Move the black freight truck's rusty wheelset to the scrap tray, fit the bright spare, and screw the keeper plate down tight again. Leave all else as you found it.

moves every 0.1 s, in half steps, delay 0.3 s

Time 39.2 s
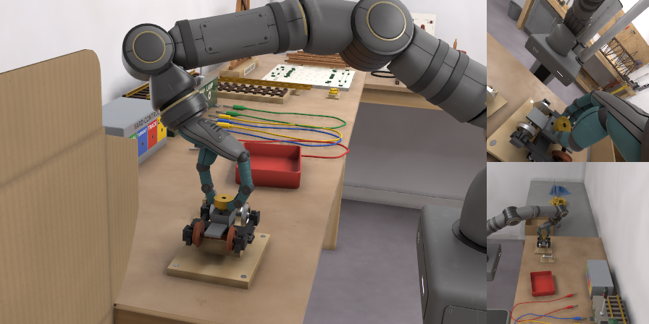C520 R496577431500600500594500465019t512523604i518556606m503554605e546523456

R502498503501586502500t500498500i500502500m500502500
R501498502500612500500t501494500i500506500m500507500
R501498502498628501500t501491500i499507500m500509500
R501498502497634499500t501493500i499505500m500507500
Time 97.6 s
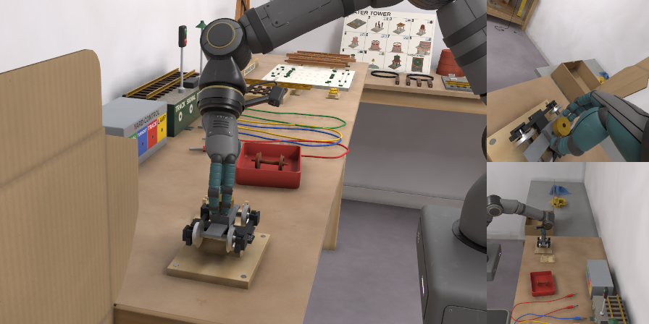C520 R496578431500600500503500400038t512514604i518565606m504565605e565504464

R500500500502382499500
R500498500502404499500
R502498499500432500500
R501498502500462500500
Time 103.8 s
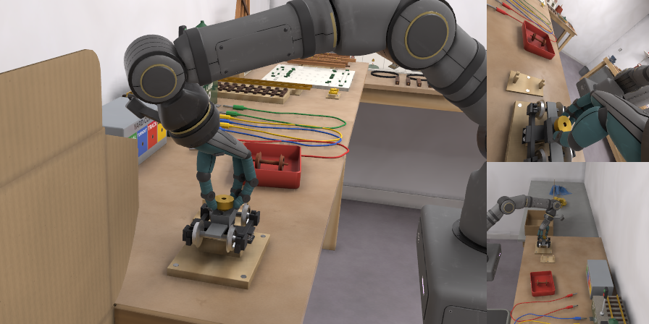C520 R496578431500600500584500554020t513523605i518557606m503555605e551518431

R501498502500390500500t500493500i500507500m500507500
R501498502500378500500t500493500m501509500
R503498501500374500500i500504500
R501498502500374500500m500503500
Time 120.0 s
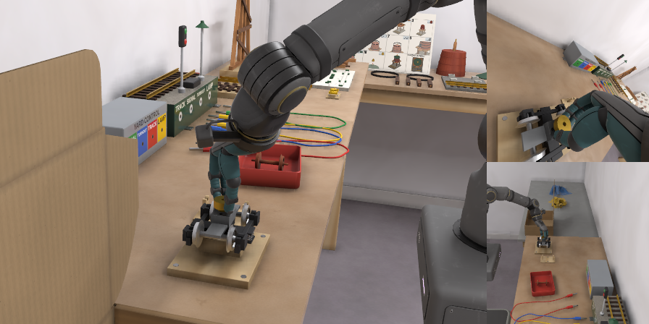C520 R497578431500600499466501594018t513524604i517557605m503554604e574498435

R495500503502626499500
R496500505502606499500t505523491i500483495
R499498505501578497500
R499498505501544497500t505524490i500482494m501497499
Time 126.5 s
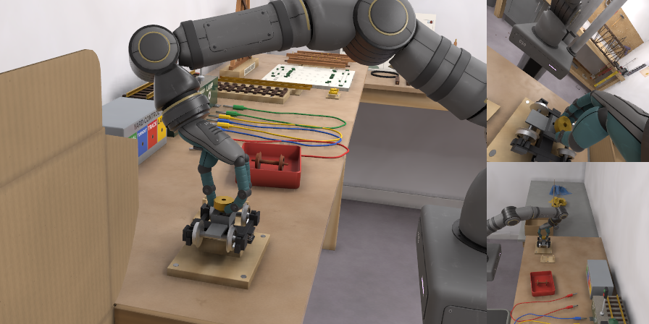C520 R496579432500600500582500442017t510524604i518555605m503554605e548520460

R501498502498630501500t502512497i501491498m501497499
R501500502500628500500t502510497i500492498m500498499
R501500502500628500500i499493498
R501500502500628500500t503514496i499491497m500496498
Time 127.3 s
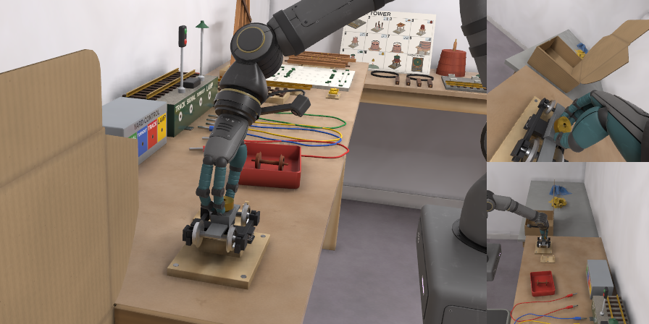C520 R496579431501600500444500417019t512522604i518556605m503554605e578496459

R502498499500568500500t505524490i498481493
R501500497500562500500t506522492i497483494m501493497
R501500497500562500500t506519494i497485495m500494498
R501500497500566500500t506516495i497486496
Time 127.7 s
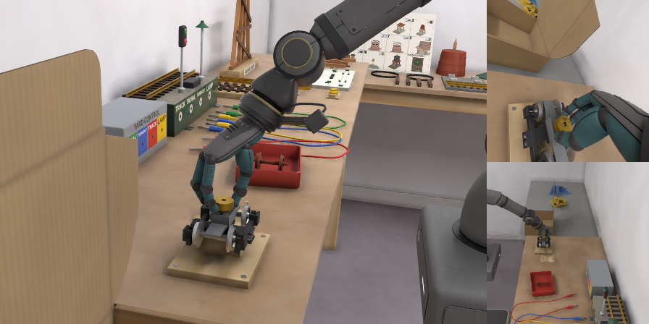C520 R496579432501600500405501468017t511525604i520556606m503553605e587492449

R499500498503570501500t505514495i498488496m500495498e493502476
R499498498503576501500t505513496i498488496m501496498
R497498499504592500500t504512497i499489497
R497498499504610500500t504516495i499485495m501495498
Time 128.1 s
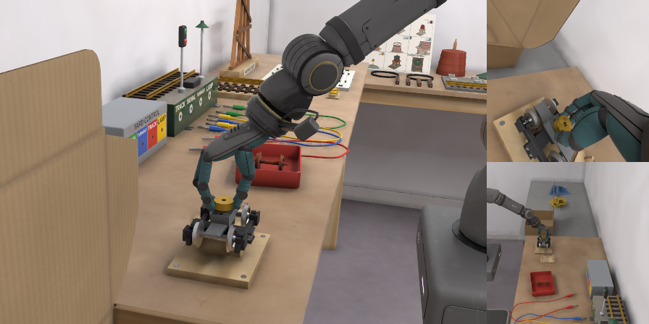C520 R497579432501600498400501506018t512524604i519556606m503554605e589491446

R496498498504622500500t505523491i499481493m501493497
R496498498503628501500t504525490
R497498499503626501500
R497498499503624501500t506526489i498481493m500493497
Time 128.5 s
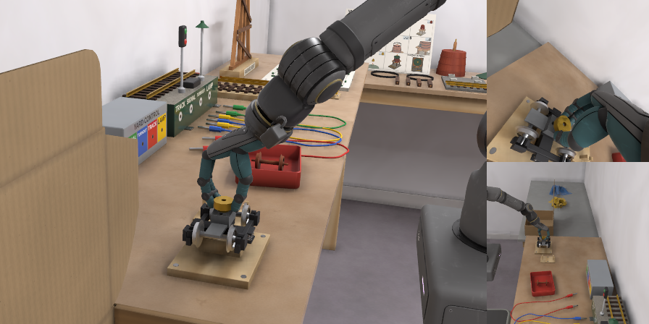C520 R497579432501600498413502549019t513524604i518557606m503553605e584493441

R497498499503618498500
R497498499503612498500t507524491i498483494m500493498
R498498501502600499500
R498498501502590499500t507522492i498484495m501494498
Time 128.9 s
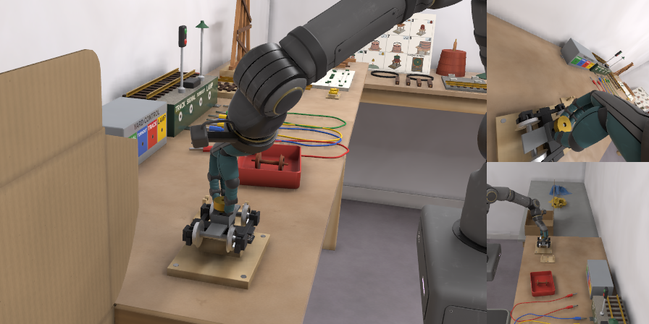C520 R496579431499600499479501598018t511524604i519555605m504553605e571499434

R498498501501576497500t508520493i498485495
R498498501501564497500t508518494i498487496m500495498
R498498501501552497500t509516495i498488496
R499498503500542500500t510515495i499489496
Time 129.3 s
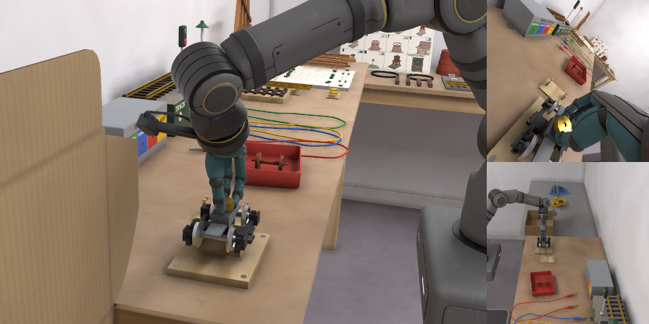C520 R496579431499600500540501592018t510524604i519555605m503554605e560508430

R499498503500528500500
Rt511516495
Rt512521493i498486496m501493498
Rt512525490i498483494m501491497
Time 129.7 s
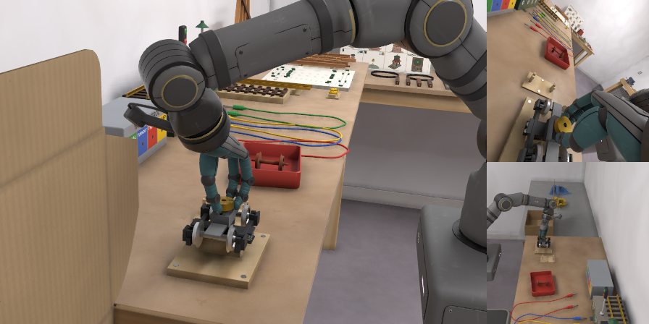C520 R496579431500600500569500573018t509524604i518555605m503554605e554515430

Rt513527489i498482493m501491496
R498498501500504500500t513525490i498483493
R498498501500520500500t513524491i498484494m500492497
R498498501500538500500
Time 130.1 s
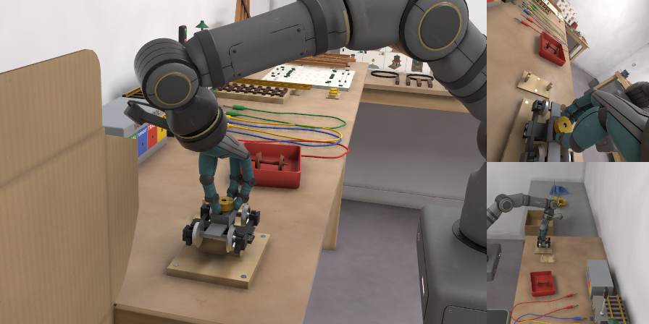C520 R496579431500600500573500568018t509524604i518555605m503555605e553515430

R498498501500546500500
R498498501500544500500t514522492i499485495
R498498501500530500500m501493497
Rt514521492i499486495
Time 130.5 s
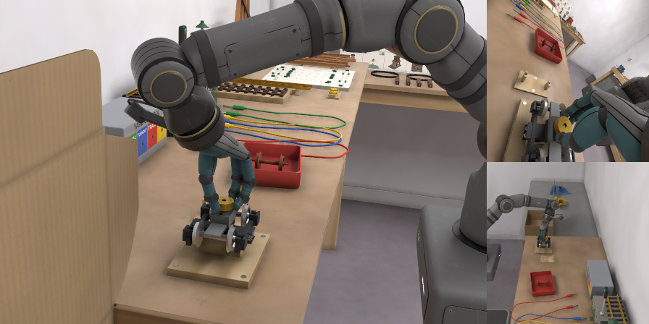C520 R496579431500600500579500561018t509524604i517555605m503554605e552517430

Rt514520493
Rm500492497
Rt515521492i499485495
Rt512517495i499488497m500493498
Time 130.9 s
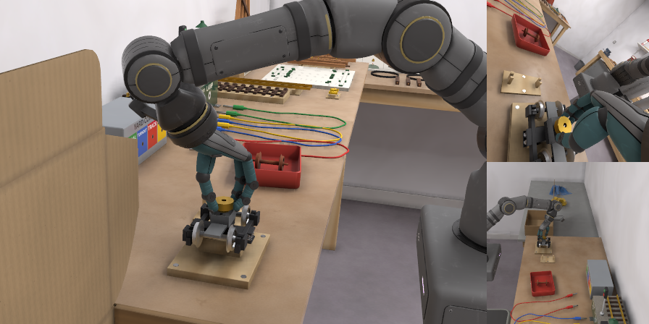C520 R496579431500600500589500545019t509524604i518555605m503555606e550519431

Rt504506499i500496499m500498499
R499498503500498500500t500499500i500501500m500501500
R499500503500496500500t500499500m500501500
R500496500500494500500t501498500i499502500m500502500
R500486500t501498500i499502500m500502500
R501470502499494498500t502494500i499506500m500506500
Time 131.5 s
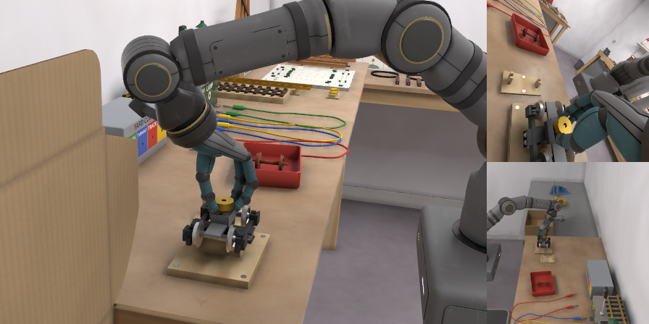C520 R496579431500600500589500545022t507522604i518557605m503557606e550519431

R507454503499476498500t503489500i500512499m500510499
R514442503500456500500t503485500i500516499m500514499
R524440504500436500500t503485501i500514500m500514500
R532442506500426500500i500508500m500510500
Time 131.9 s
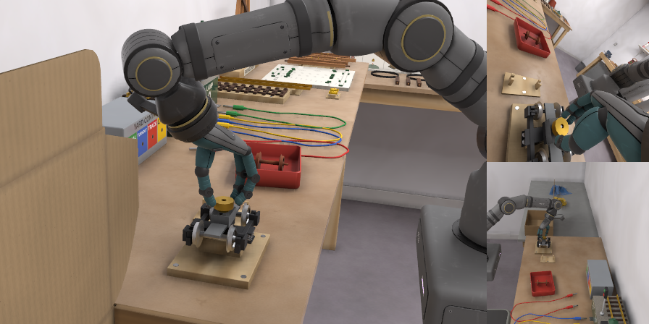C520 R496576431500600500588500548030t509519604i517561606m503561606e550519431

R539448507500420500500
R545454508500420500500
R549458508500418500500
R552462508502420499500
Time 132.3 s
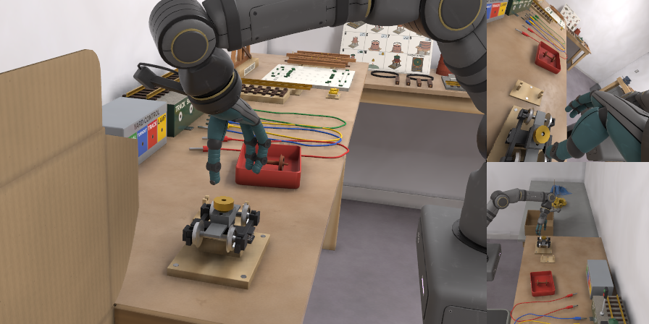C520 R500566432500600500564500577061t512503605i518576605m503575605e558509431

R553468510502428499500
R550476509500438500500
R540484508500456500500
R529492506500470500500
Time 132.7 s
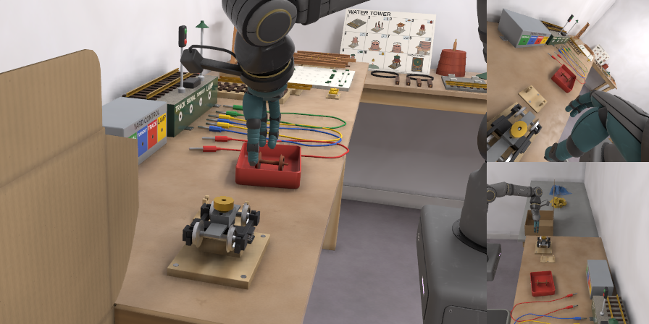C520 R508559433500600500520500598062t512502605i518577605m503577605e575497435

R516498504500484500500
hold
hold
hold
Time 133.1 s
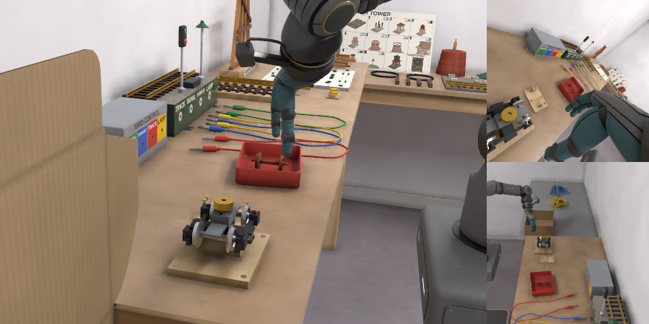C520 R515556434500600500493500600062t512502605i518577605m503577605e589492440

hold
hold
hold
hold
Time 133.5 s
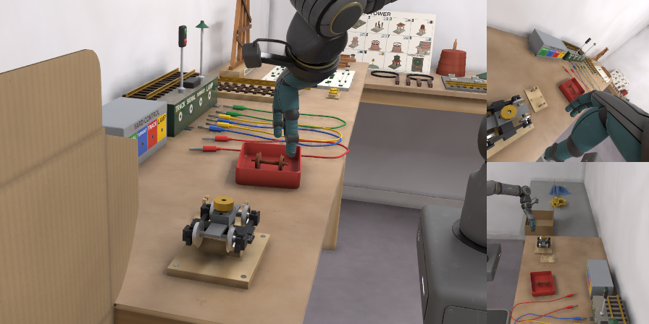C520 R516556434500600500492500600062t512502605i518577605m503577605e590491441

hold
hold
hold
hold
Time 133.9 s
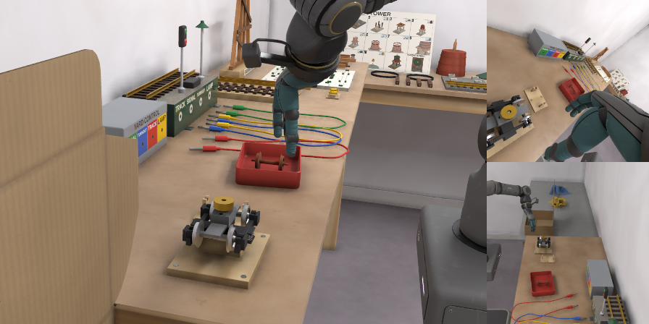C520 R516556434500600500492500600062t512502605i518577605m503577605e590491441

done
